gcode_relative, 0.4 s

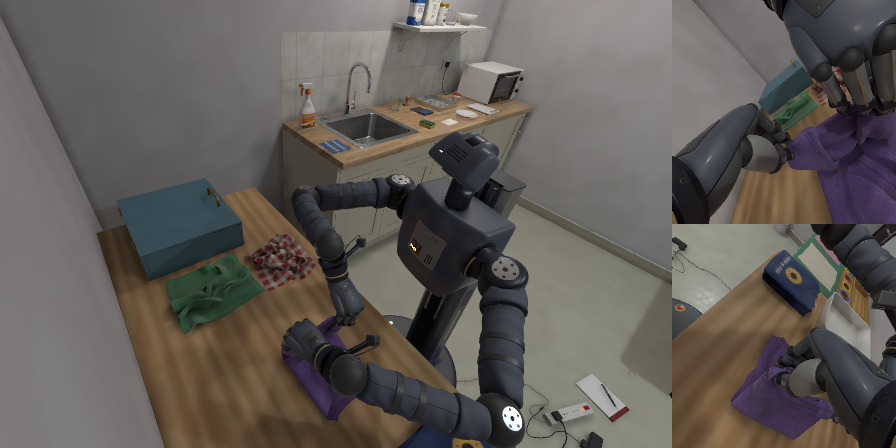R 430 63 957, 3 -13 -99, -20 97 -14, 0, tips 15 38 124, 21 54 126, 1 52 125, -13 47 122, -27 49 109. L 572 83 958, 9 -41 -91, -19 89 -42, 1, tips 15 -37 125, 22 -54 127, 1 -52 126, -13 -47 122, -27 -49 110. Base. Camera 759 486 1690, -42 -66 -62, -88 47 9

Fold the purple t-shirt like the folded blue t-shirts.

T1 G91 G1 X-1.0 Y4.2 Z-1.6 A0.0 B0.0 C0.0 S0.3
T2 G91 G1 X-1.2 Y3.9 Z-1.3 A0.0 B0.0 C0.0 S0.0
